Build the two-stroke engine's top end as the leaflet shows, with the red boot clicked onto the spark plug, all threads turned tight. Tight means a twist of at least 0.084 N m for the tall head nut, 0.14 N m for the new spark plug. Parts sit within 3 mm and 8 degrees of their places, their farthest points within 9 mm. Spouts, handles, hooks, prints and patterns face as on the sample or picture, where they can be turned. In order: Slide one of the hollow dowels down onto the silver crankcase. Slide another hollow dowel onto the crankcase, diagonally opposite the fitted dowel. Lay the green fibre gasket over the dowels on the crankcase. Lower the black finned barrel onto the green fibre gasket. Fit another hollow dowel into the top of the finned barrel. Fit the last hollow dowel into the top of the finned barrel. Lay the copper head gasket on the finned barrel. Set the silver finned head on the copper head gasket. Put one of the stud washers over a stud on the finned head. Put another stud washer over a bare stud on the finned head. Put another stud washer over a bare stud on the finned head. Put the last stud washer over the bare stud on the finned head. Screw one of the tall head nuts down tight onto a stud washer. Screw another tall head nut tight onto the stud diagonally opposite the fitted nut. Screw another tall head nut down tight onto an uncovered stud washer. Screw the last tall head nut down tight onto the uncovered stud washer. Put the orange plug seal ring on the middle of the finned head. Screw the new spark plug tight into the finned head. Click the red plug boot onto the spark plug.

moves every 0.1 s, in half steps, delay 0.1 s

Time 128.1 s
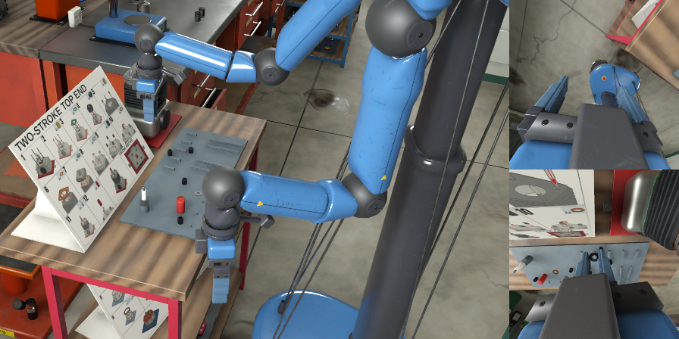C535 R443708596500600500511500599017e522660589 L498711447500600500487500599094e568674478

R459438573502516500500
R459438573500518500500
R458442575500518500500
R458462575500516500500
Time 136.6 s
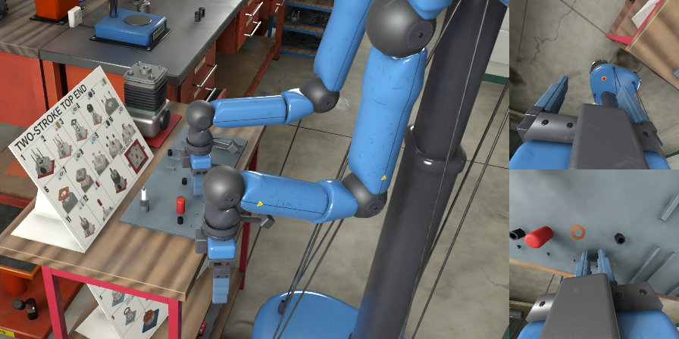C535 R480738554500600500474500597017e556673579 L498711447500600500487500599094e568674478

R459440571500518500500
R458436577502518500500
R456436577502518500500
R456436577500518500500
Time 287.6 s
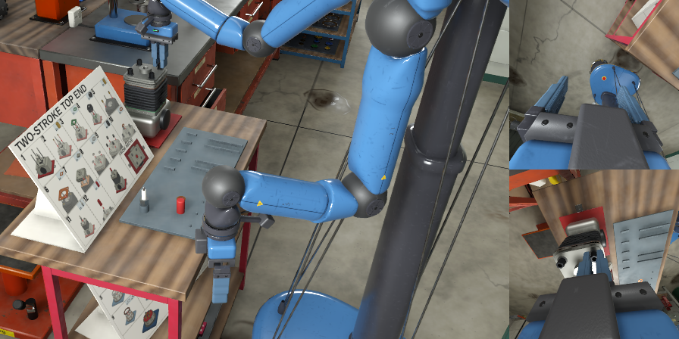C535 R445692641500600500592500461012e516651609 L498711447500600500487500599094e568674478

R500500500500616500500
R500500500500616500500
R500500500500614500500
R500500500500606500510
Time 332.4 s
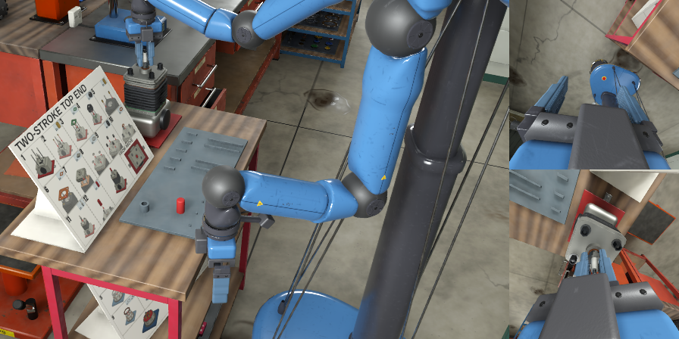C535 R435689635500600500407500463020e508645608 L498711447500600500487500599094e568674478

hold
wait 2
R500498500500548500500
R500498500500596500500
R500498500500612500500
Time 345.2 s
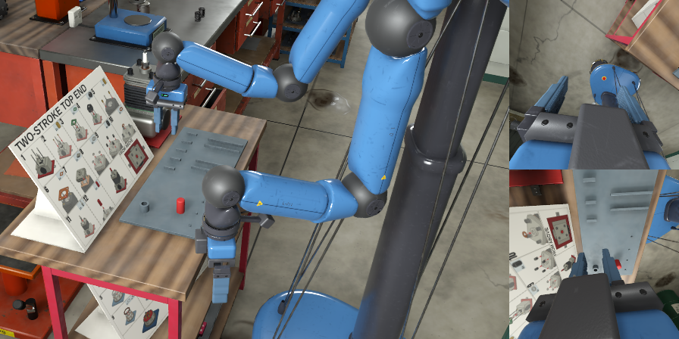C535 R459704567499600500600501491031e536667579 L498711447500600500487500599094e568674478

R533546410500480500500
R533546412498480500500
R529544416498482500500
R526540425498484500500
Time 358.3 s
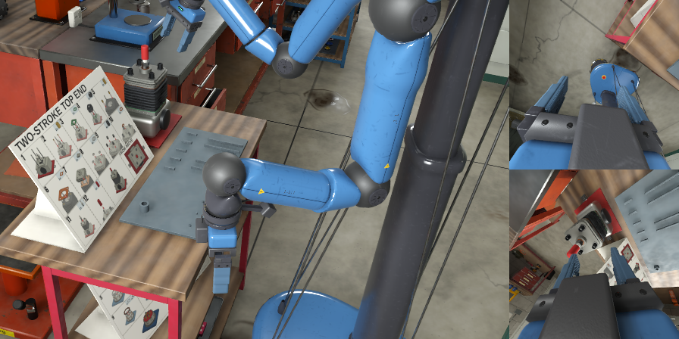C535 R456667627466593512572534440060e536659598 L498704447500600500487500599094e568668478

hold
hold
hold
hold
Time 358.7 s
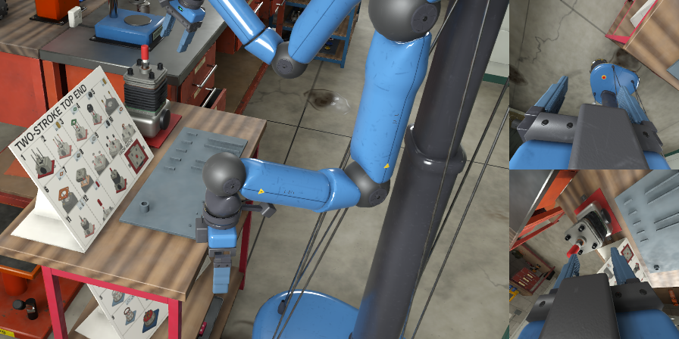C535 R455667627467594512572534440060e536659598 L498704447500600500487500599094e568668478

hold
hold
hold
hold
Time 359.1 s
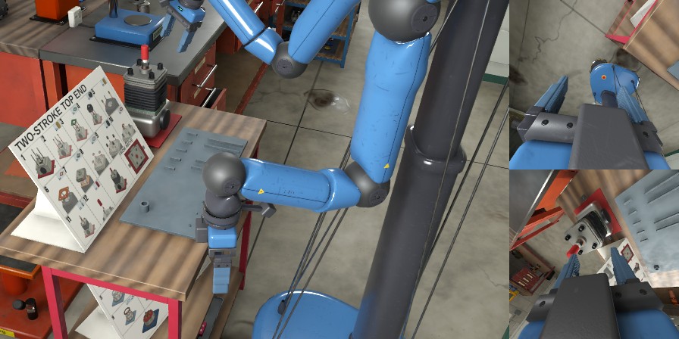C535 R455667627467594512572534440060e536659598 L498704447500600500487500599094e568668478

done
